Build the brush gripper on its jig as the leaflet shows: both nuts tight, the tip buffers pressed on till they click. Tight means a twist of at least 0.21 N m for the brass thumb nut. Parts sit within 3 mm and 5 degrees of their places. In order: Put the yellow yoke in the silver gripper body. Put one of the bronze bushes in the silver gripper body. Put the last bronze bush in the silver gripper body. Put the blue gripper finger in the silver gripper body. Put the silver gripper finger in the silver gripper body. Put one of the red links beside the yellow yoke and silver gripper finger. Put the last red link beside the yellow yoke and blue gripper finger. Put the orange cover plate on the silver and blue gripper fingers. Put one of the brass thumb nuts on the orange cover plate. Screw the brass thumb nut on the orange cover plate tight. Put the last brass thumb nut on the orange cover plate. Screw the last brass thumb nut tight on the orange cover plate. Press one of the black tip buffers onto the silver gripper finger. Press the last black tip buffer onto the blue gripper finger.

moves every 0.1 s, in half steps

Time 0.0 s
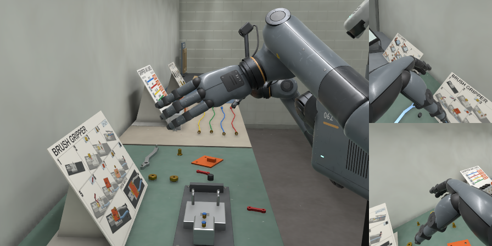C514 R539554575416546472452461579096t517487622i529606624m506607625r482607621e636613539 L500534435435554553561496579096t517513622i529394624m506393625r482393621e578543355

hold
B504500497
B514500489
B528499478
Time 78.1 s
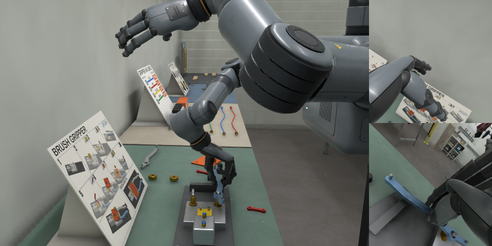C514 R528609514500600502600500508010t516533623i525560625m506560624r486543556e549533575 L479501466453554569581496558096t517513622i529394623m506393625r482393621e531511367

R499504498
R502510499
R502512499
R502514499
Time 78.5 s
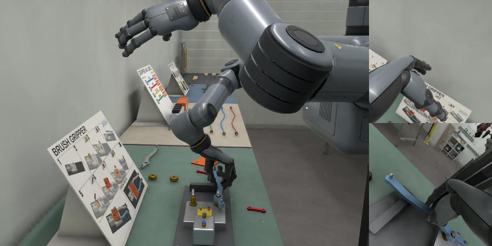C514 R528611513500600502600500508010t516533623i525560625m506560624r486543556e549534574 L479501466453554569581496558096t517513622i529394623m506393625r482393621e531511367

R500512500
R500508500
hold
hold
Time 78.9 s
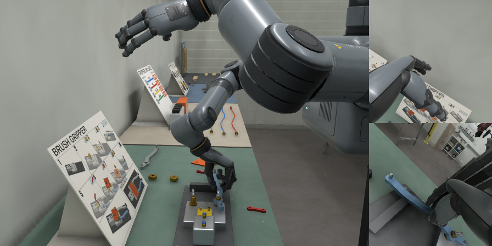C514 R528613513500600502600500508010t516533623i525560625m506560624r486543556e548535574 L479501466453554569581496558096t517513622i529394623m506393625r482393621e531511367

hold
R500502500
R500504500499500503500
hold
hold
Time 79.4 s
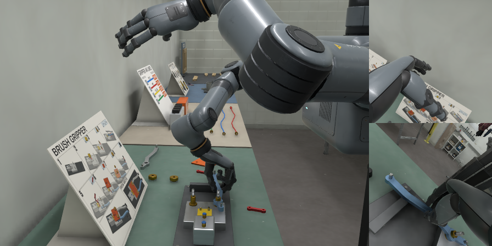C514 R527614513499600501600501508010t516533623i525560625m506560624r486543556e549535574 L479501466453554569581496558096t517513622i529394623m506393625r482393621e531511367

R500500500
hold
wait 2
R502500499t502514496i499493498m500493497
Rt500501500i500499500m500499500
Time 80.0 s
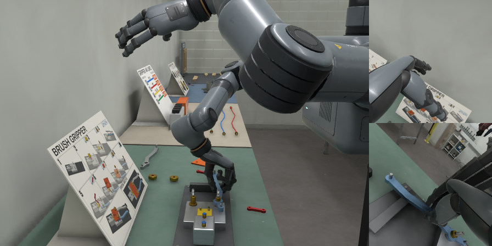C514 R528614513499600501600501508011t516533624i525560625m506560624r486543556e549536574 L479501466453554569581496558096t517513622i529394623m506393625r482393621e531511367

Rt500499500i500501500m500501500
Rt500499500i500502500m500502500
R500502500t500499500i500502500m500502500
Rt500498500i500503500m500503500
Rt500496500i500504500m500504500r500499504
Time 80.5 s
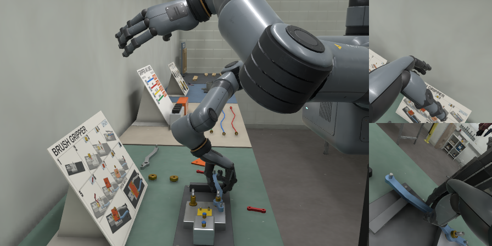C514 R528614513499600501600501508017t516530624i525563625m506563625r486543556e549536574 L479501466453554569581496558096t517513622i529394623m506393625r482393621e531511367

Rr500497506
Rt501498500r500497507
Rt501500500r500499505
Rr500500504
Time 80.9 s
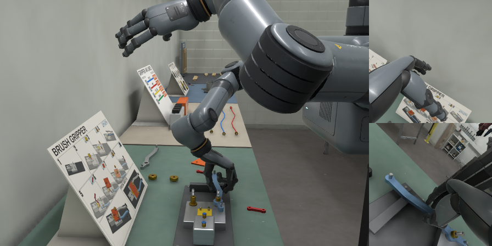C514 R528614513499600501600501508023t517527624i525566625m506566625r487540564e549536574 L479501466453554569581496558096t517513622i529394623m506393625r482393621e531511367

Rr500500503
hold
hold
R500480500
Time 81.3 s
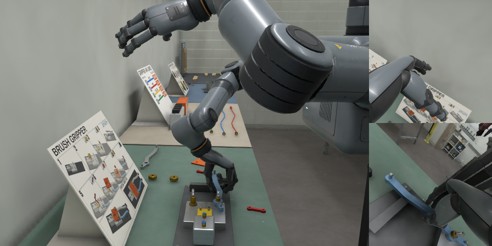C514 R528614513499600501600501508022t517527624i525566625m506566625r487540566e549536574 L479501466453554569581496558096t517513622i529394623m506393625r482393621e531511367

R498460501t500498500i500502500m500502500
R495444504501502502500t500497500i500504500m500504500
R488438508499508504500m500503500
R468454519499518509500
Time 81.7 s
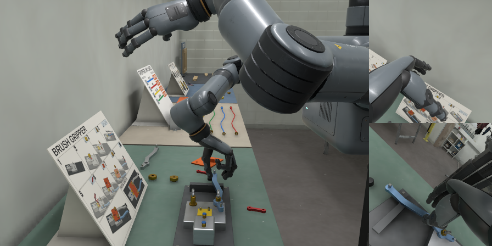C514 R525602515496600501600504504028t517525624i526570625m506569625r487540566e550530577 L479501466453554570581496558096t517513622i529394623m506393625r482393621e531511367

R447478532498528513500e519468519
R438492537497534516500
R440498534497534516500
R445500532497534516500
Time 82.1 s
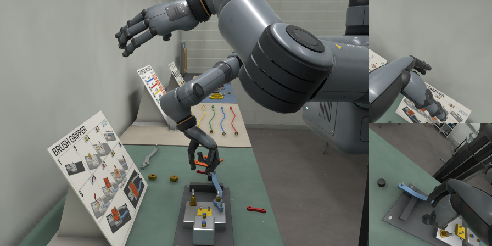C514 R514600521486599501598513483029t517524624i526570625m506569625r487540566e554525580 L479501466453554569581496558096t517513622i529394623m506393625r482393621e531511367

R449500531497534516500
R452500533496534514500
R455500531494534513500
R459502530494536513500
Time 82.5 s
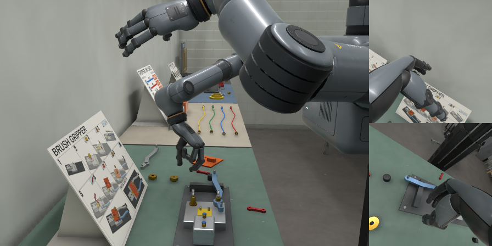C514 R502600529476597503586523455029t517524624i526570625m506569625r487540566e558523582 L479501466453554569581496558096t517513622i529394623m506393625r482393621e531511367

R461500528494536513500
R464500526493536511500
R465500528492536509500
R467502528492534507500
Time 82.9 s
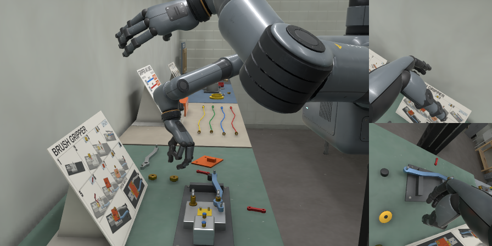C514 R494600535470595505569525433029t517524624i526570625m506569625r487540566e562522585 L479501466453554569581496558096t517513622i529394623m506393625r482393621e531511367

R469502527492534507500
R471500526490536508500e515486508
R473500526490536508500
R473500528492536507500
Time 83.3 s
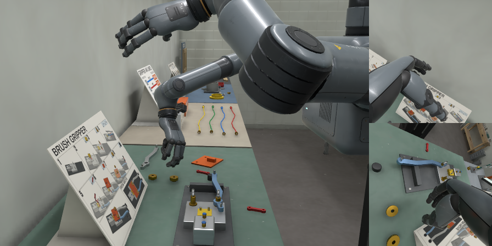C514 R487600541467594507548523415029t517524624i526570625m506569625r487540566e565520586 L479501466453554569581496558096t517513622i529394623m506393625r482393621e531511367

R475500527491536505500
R477500526489536506500
R478500528489534506500
R480502528489534504500
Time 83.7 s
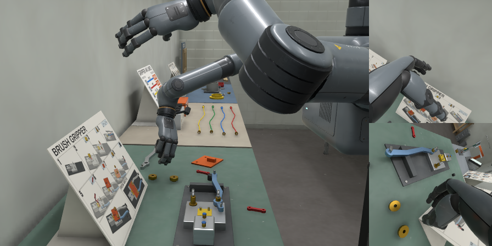C514 R482600547465593508523517404029t517524624i526570625m506569625r487540566e568520587 L479501466453554569581496558096t517513622i529394623m506393625r482393621e531511367

R480500528489536504500
R480500528489536506500
R480500528489536506500
R482500529489536504500
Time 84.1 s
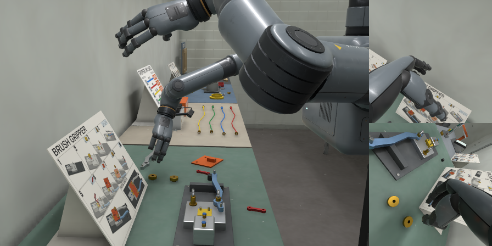C514 R478600554465593510496509400029t517524624i526570625m506569625r487540566e571519588 L479501466453554569581496558096t517513622i529394623m506393625r482393621e531511367

R485500530489536504500
R485500530489534506500
R485500530489534506500
R485500530491536505500
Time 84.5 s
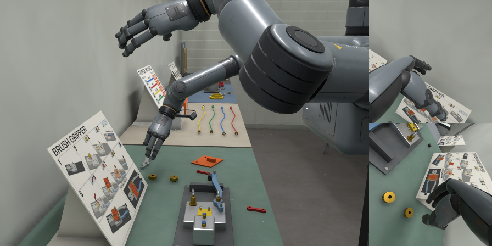C514 R474600560464593511470500405029t517524624i526570625m506569625r487540566e574518589 L479501466453554569581496558096t517513622i529394623m506393625r482393621e531511367

R487502532491536505500
R487500532489536506500e509484501
R488500533489536506500
R488500533489536506500
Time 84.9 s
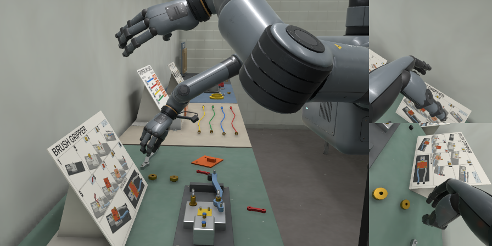C514 R471600568464592513446491417029t517524624i526570625m506569625r487540566e576516590 L479501466453554569581496558096t517513622i529394623m506393625r482393621e531511367

R490502535489534504500
R489500537490534503500
R489500537490536503500
R492500532492530502500
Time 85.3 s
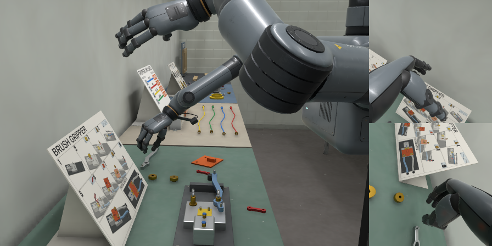C514 R469600575466593515426483434029t517524624i526570625m506569625r487540566e577514590 L479501466453554569581496558096t517513622i529394623m506393625r482393621e531511367

R494500527492524502500
R494500527494524502500e509508503
R493500530492528501500e521536508
R493502538488532502500e532556508 Le500498500
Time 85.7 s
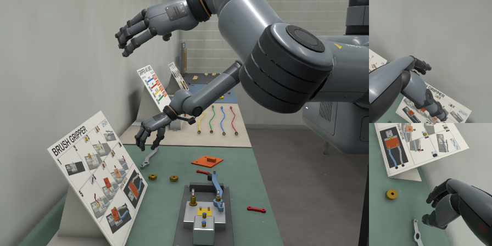C514 R468600581468594515416480450029t517524624i526570625m506569625r487540566e579516590 L478501466453554569581496558096t517513622i529394623m506393625r482393621e531511367

R495502550488536502500e533554504
R494500552489538499500e524546503
R492498553489538497500e513534500
R492500553488536495500e504528499
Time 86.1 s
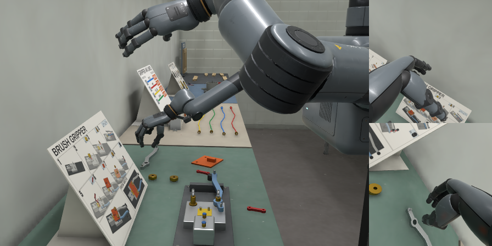C514 R467600592474595514406477476029t517524624i526570625m506569625r487540566e584525591 L479501466453554569581496558096t517513622i529394623m506393625r482393621e531511367

R493498555487534494500
R495504556487534492500
R494502559488534489500
R494508561487534487500
